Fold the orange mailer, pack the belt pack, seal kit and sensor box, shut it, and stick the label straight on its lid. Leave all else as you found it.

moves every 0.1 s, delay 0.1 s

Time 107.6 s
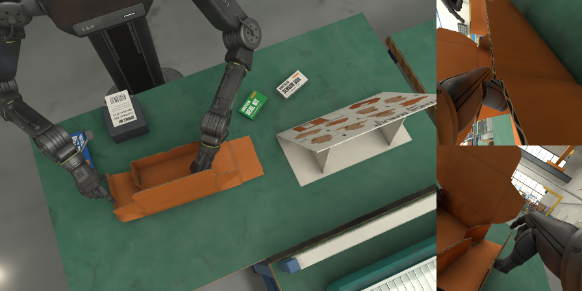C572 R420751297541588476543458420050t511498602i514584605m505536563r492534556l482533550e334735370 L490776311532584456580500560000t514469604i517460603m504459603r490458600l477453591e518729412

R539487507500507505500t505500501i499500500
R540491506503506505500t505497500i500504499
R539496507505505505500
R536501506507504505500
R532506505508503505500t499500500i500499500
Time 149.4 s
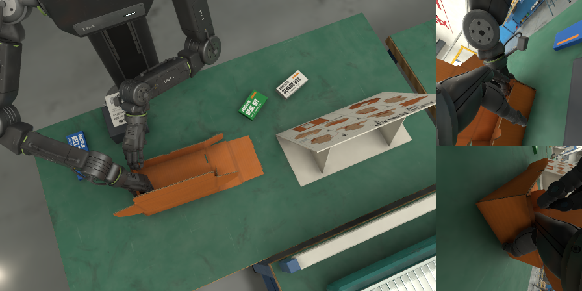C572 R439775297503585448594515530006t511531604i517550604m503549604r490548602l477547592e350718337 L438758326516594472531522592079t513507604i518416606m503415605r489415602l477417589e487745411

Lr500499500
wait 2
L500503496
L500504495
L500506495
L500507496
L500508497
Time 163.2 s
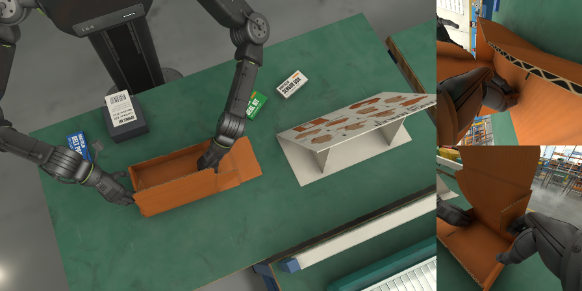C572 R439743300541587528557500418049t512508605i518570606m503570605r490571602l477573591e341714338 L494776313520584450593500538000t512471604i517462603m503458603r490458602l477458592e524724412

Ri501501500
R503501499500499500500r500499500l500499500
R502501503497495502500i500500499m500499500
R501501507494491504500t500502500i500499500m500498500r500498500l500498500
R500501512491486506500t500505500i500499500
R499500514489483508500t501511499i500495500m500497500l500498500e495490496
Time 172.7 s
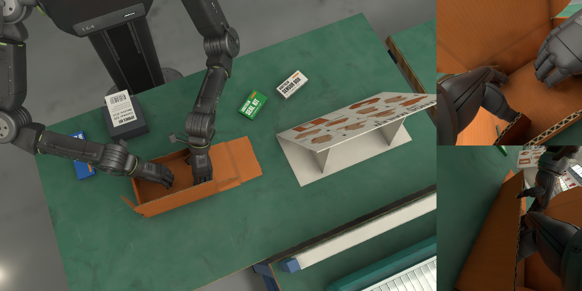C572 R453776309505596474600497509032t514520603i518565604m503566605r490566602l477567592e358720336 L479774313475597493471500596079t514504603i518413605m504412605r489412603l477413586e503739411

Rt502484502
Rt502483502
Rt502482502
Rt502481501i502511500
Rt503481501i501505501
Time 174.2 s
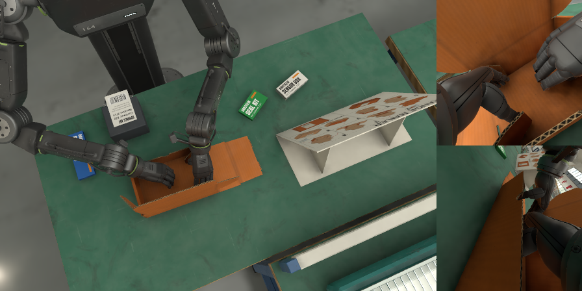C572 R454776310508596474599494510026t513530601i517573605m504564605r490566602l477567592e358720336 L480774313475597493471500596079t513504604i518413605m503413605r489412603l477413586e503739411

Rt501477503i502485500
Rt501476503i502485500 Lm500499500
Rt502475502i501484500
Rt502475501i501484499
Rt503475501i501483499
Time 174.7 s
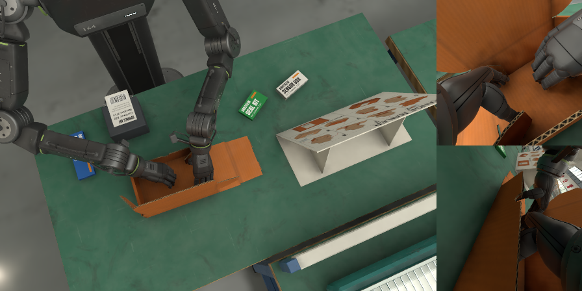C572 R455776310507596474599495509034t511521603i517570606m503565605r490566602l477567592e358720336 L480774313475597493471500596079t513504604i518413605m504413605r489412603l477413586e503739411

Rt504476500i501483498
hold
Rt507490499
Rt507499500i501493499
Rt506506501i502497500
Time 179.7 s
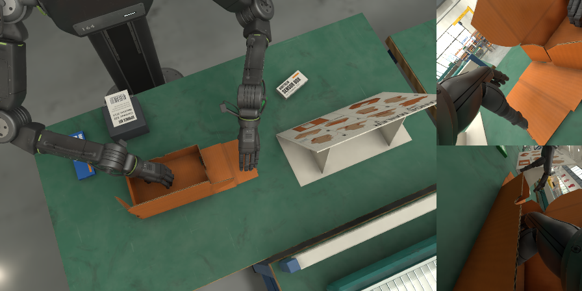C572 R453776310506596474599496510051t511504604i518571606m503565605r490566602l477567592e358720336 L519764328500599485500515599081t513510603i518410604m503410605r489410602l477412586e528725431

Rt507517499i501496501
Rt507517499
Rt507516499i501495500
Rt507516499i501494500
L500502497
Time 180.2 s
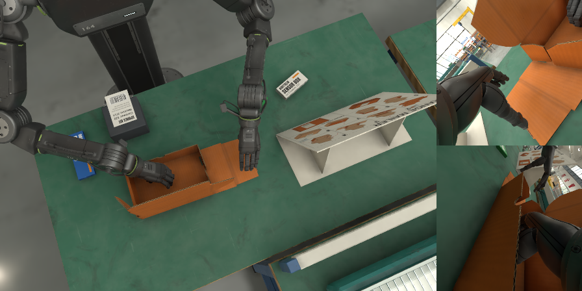C572 R453776310506596474599496509044t512511604i518570606m503565605r490566602l477567592e358720336 L519764328500599484501516599081t513510603i518411604m503410605r489410602l477412586e528724431

Ri501493500
Rt506511499i501493500
Ri501492500
Rt505505500i501492500
Rt505502501i501492500
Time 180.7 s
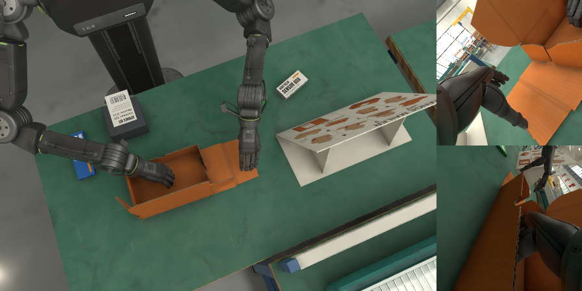C572 R453776310506596474600496509034t514520603i518568605m503565605r490566602l477567592e358720336 L519764328500599485501515599081t513510603i518411604m503410605r489410602l477412586e528725431

Rt504499501i501491500
Rt504497501
Rt503495502
Rt503493502i501491500 Li499500500m500509500r500503501
Rt503492502 Li497500500m500533492r500520499l500510504
Rt503490502i501491499 Li496500500m501548473r501549484l503536503
Rt503489502 Li496500500m502539460r502550462l506552484
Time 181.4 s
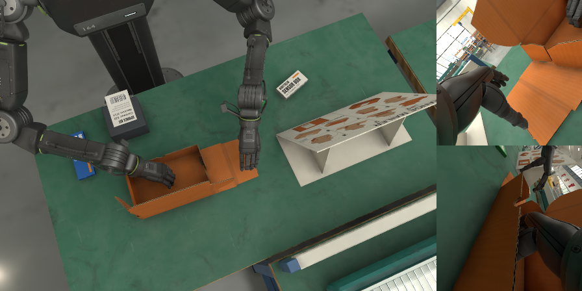C572 R454776310506596474600496509032t514522603i518566606m503565605r490566602l477567592e358720336 L519764328500599484501516599081t513510603i517411604m503424605r489417603l477415587e528725431

Rt502488502 Lm502519467r502531459l505541463
Rt502487501 Lr502509473l503518465
Rt502485501 Ll500502480
Rt502484501i501492499 Lm500500498l500499493
R493518497t501484502 Lr500499496l500499497
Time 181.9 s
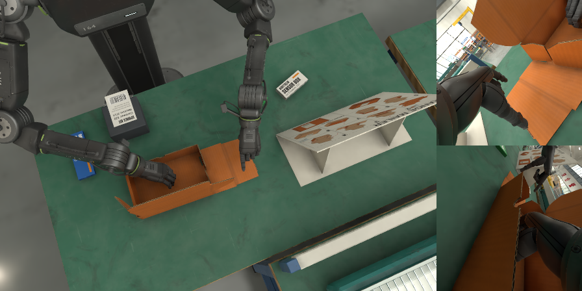C572 R454776310506596474600497509033t514520603i518565605m503565605r490566602l477567592e359720336 L519764328500599485501515599061t513510603i513411604m506464563r492467559l482468553e528725431

Rt501483502 L499500498
Rt501482502i501493500
Rt501481501
Rt501480501
Rt500479501i501494500
Rt500478501
Rt500477500i501495500
Rt500476500
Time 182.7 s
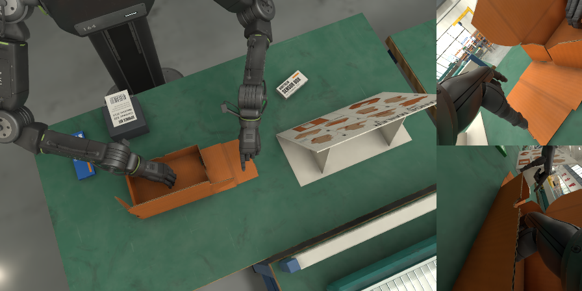C572 R455776310506596474600497509033t514519603i518564605m503565605r490566602l477567592e359720336 L519764328500599485501515599061t513510603i513411604m505463562r492466556l482467550e528725431

Rt500476500
Ri501496500
hold
hold
Rt503486499i501496500
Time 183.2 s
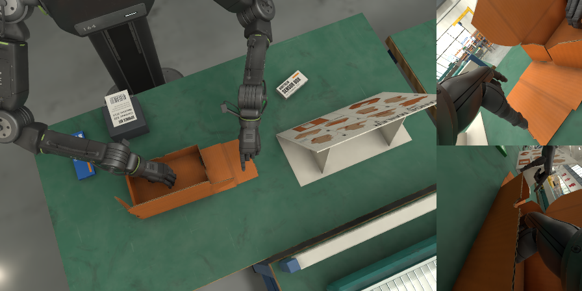C572 R454776310506596474600497509042t511511604i518564605m503565605r490566602l477567592e359720336 L519764328500599485501515599061t513510603i513411604m505463562r492466556l482467550e528725431

Rt504489499i502497500
Rt505492500
Rt505496500
Rt505500500i501496501
Rt506504500
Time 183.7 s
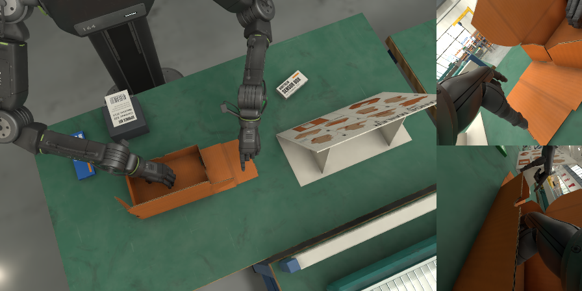C572 R454776310506596474600496509052t511502604i518566605m503565605r490566602l477567592e358720336 L519764328500599485501515599061t513510603i513411604m505463562r492466556l482467550e528725431

Rt506507500
Rt506509500
Rt506510500i501493501
Rt506511500
Rt507513500i501492501
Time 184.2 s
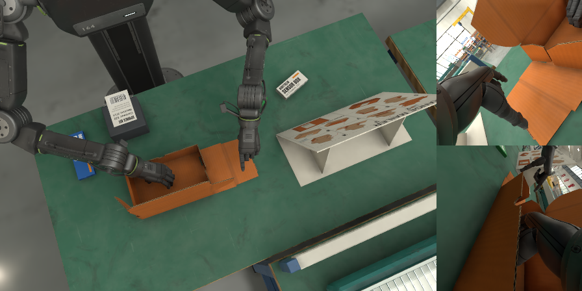C572 R453776310507596474599496509050t511505604i518568606m503565605r490566602l477567592e358720336 L519764328500599485501515599061t513510603i513411604m505463562r492466556l482467550e528725431

Rt507514500i501491500
Rt507515500
Rt506515500
Rt506515500i501491500
Rt506514499
Ri501490499
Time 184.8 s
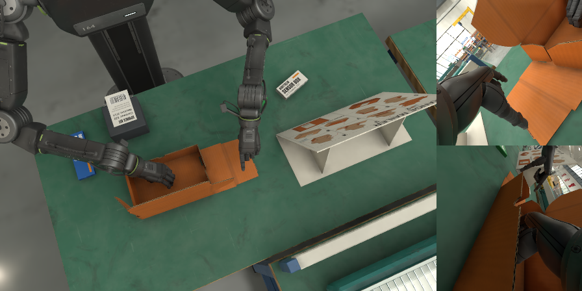C572 R454775310506596474600497509042t513512604i518567606m503565605r490566602l477567592e358720336 L519764328500599484501516599061t513510603i513411604m505463562r492466556l482467550e528725431

hold
hold
Rt504504500i501490499
Rt504502501
Rt503499501i501490499
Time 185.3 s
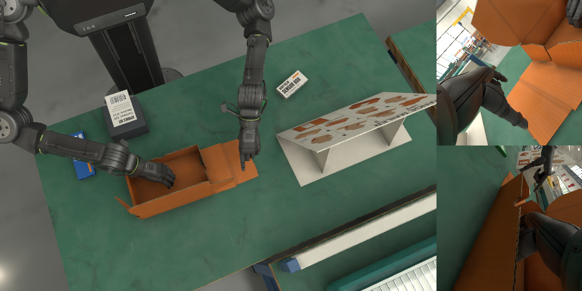C572 R454776310506596474600496509033t514521603i518566605m503565605r490566602l477567592e358720336 L519764328500599485501515599061t513510603i513411604m505463562r492466556l482467550e528725431

Rt503498501
Rt503496502
Rt502495502
Rt502494502
Rt502493502i501490499
Rt502491502
Rt501490502
Rt501489502
Rt501488502
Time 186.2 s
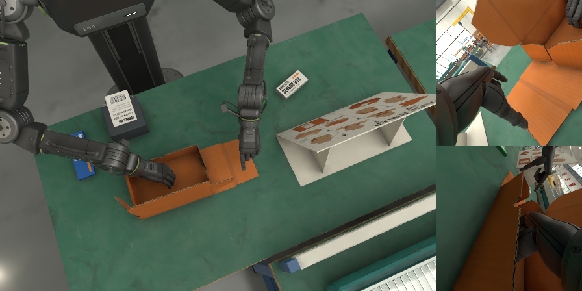C572 R454776310505596474600497509033t514520603i518566605m503565605r490566602l477567592e359720336 L519764328500599485501515599061t513510603i513411604m505463562r492466556l482467550e528725431

Rt500487502
Rt500486502i501490500
Rt500485502
Rt500484501
Rt499483501i501492499
Rt499482501
Ri501493499
Rt499481500
Rt499480500i501494499
Rt498479500
Rt498479500i501495500
Rt498478500 Lt500498501i500503501
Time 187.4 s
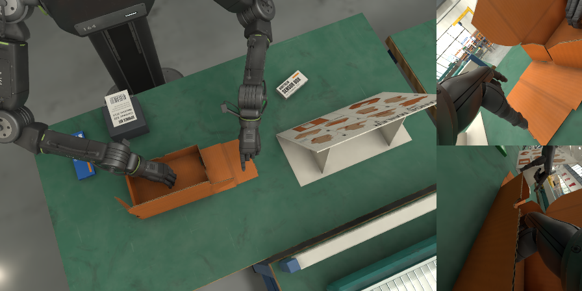C572 R455776310505596474600497509034t514518603i517564605m503565605r490566602l477567592e359720336 L519764328500599485501515599061t513510603i513411604m505463562r492466556l482467550e528725431

L502505500501500499500t500493502i500508502
Ri502496500 L506512505501500496500t500483503i500516503m500500498r500500498l500500498
Rt503488500 L511519509502500494500t500494500i500506499m499500500r500501500l500500499
Rt504493500 L514524512503500492500t500495495i500503495m500500501
Rt505495500 L515526512503500492500t500496489i500505488r500500501l500500501
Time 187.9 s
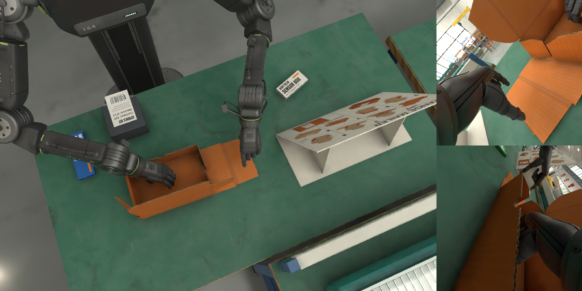C572 R454776310506596474600496509047t509505604i518565605m503565605r490566602l477567592e358720336 L521767329503599485501515599042t513498606i513424606m505463561r492466555l482467549e528725432

Rt505497500i502496501 L514526511503500492500t500492486i500509487
Rt506498500 L510527508503500493500t500492491i500506493
Rt506500500 L505526505t500494499i501505499m500500499r500500499l501500499
Rt507501501 L499522500t499501500i500500499m500500499r499500500l501500500
Rt507502501 L493514497t500499499i500501499
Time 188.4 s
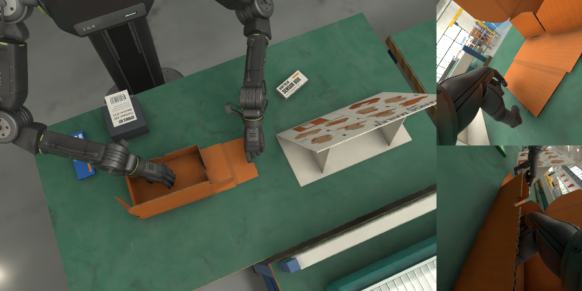C572 R454776310507596474599496509047t510507604i518566605m503565605r490566602l477567592e358720336 L526777334512599489502511599029t513489593i513432593m505463562r492466555l482467550e527726435

Rt507503501 L492507496t500491497i501508497m500500498r500500498l500500499
Rt508503501 L493505496t501499498i500500499m500500501r501500500l500501500
Rt508504501 Lm500500501
Rt509505500i501494500 Lt502503499i499495500r500500501l500500501
Rt509506500 Lt504503500
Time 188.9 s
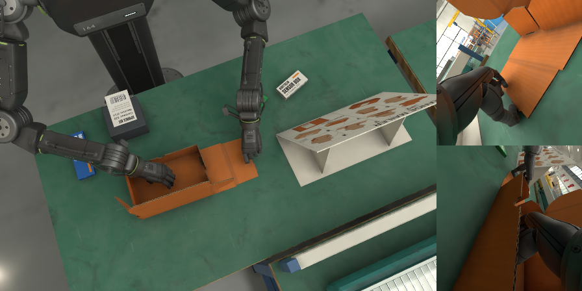C572 R454776310507596473599496509046t510508604i518566605m503565605r490566602l477567592e358720336 L524780334513599489503511599025t510487590i514436591m505463562r492466555l482467549e525727434

Rt510507500
Rt510508500 Lt505503500
Rt510509500 L498501499499500502500
Rt511510500 L498499500498500506500t506502500
Rt511511500i500493501 L498496500496500512500t506502500
Rt511512500 L499494500494500518500t506502500
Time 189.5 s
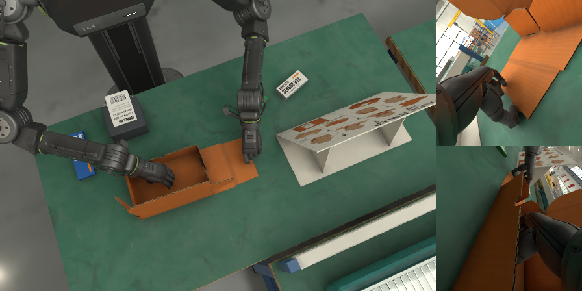C572 R454776310506596473599496510046t510508604i518567605m503565605r490566602l477567592e358720336 L524779334510599488503512599029t511489590i513432591m505463562r492466555l482467550e526727434

Rt512513500 L499491499493500522500t506502500
Rt512513499i500493500 L499488499492499524500t507502499e514484507
Rt512513499i500492500 L498485498492499525500
Rt512514499 L497483497492499525500t508502499
Rt512514499 L495481496491499525500
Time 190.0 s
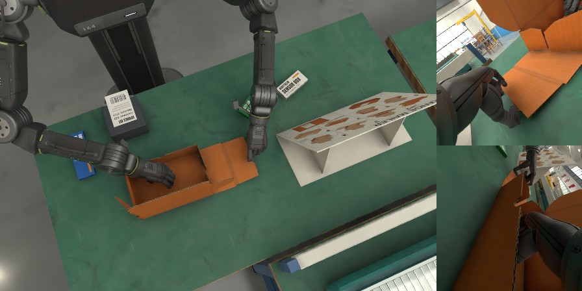C572 R454776310506596473599496510043t511510605i517567606m503565605r490566602l477567592e358720336 L524775334482596479498521598029t511489591i513432591m505463562r492466555l482467550e530722437

Rt512514499 L492479495491499525500
Ri501492499 L488478493493499521500t508501499
Rt511513498 L482477492495499514500
L476479490
Ri501491499 L472481488t505502499
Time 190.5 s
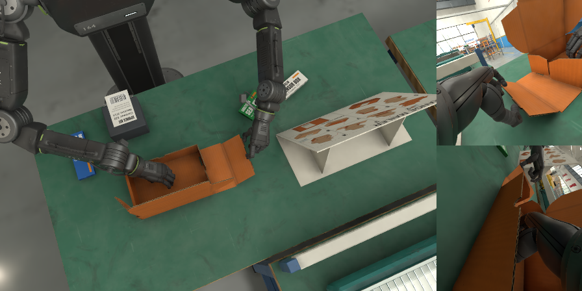C572 R454776310505596473600497509041t513513605i517567606m503565605r490566602l477567592e358720336 L520766333458586470491529595029t517489590i513432591m505463562r492466555l482467550e531720439

L475485488501497501500t503504499i500498500
Ri501489499 L479492488504494501500t502502499i500499500
L482498488505491501500t501505501i500497502
Ri500488499 L483501488506489501500t499504501i500499501
L487502489506488501500t500506503i499496504
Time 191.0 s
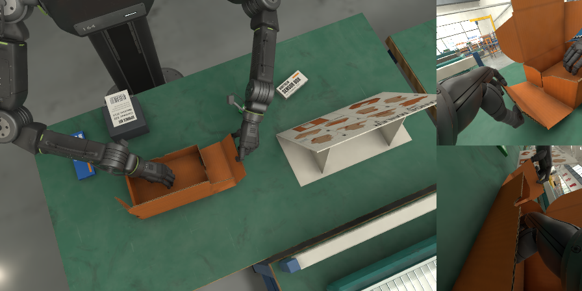C572 R453776310505596473600497509041t513513604i518568605m503565605r490566602l477567592e358720336 L511762329458586469485527595033t516493591i513430592m505463562r492466555l482467550e532720437

Rt510512499 L492502491506488501500t501504502i499497502
Ri500488499 L497502493506487501500t504505504i499493505
Ri501487499 L502502494505486501500t505504504i498494503
L504502495505485501500t508506506i498491504
L505503495506485501500t510504504i497493502
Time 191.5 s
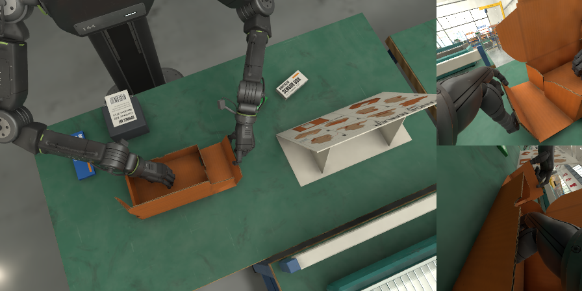C572 R454776310505596473600498509041t513513604i518567605m503565605r490566602l477567592e358720336 L510762327462588470471520594041t507498595i514426598m505463562r492466555l482467550e528725436

Ri500487499 L506508495505487501500t512505506i497489505
L506517494505490502500t515503506i497492504
L502517493504495502500t519501506i497493503e495505493
Ri500486498 L496507491504499501500t520499504i496497500
L488496488504502499500t519494504
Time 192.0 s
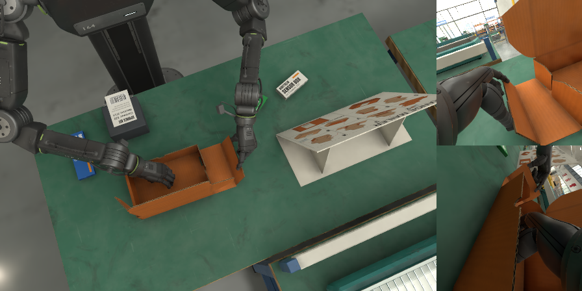C572 R453776310505596473600497509041t512513604i517567605m503565605r490566602l477567592e358720336 L512764327465589470461516591055t504507602i517416605m505463562r492466555l482467550e525728435

Ri501485498 L480486486504504496500t523492503i493501500
L474480484504504495500t521491503
Rt511513499 L471476484504504494500t523491503i493500499
L467478483505504495500t524489503
L466482483505503495500t525490504i494499499
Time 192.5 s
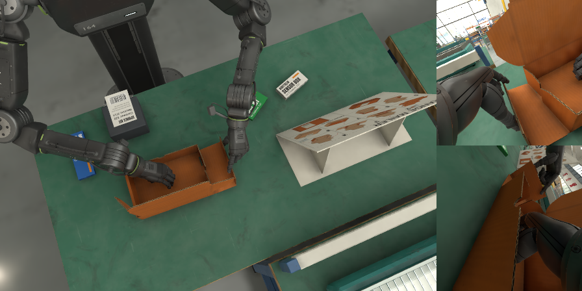C572 R454776310505596473600498509041t513513605i518566605m503565605r490566602l477567592e358720336 L504758323469592476471515594056t501508602i515417606m505463562r492466555l482467550e525727430

L464487482505502496500t527488504i494498499
L464491482505501496500t528489504i494497498
L465495483505500496500t529487504i493498498
L467500484505499496500t530487505i493497498
Ri500491499 L469503485505498496500t530485505
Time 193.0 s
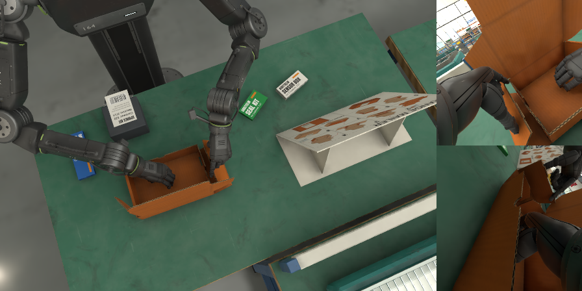C572 R453776310504596473600498509039t513513605i518562605m503565605r490566602l477567592e359720336 L492752319475596484479511597057t497510600i515418606m505463562r492466555l482467550e522728418

L471505486504497496500t531484505
Ri500493500 L478504488503498497500t515491500i500498499
Ri500495500 L486503492t496503500i503499500
Lt488509499
Rt510511499i501496500 Lt487510499i502498500
